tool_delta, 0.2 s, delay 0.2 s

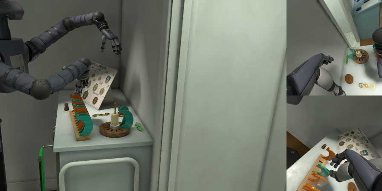R -355 466 1572, -2 100 4, -32 -5 95, 12, tips 15 34 125, 24 60 125, 6 60 125, -10 40 66, -22 39 59. L -196 230 1676, 1 100 0, -80 1 59, 96, tips 15 12 123, 21 -106 124, 4 -106 125, -13 -107 122, -28 -104 102. Base. Camera 1592, 1 28 96, 100 -5 0

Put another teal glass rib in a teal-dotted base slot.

R499504518500500499499t500500500m500500500l501500500 L501499500t500500500r500500500 B500500500
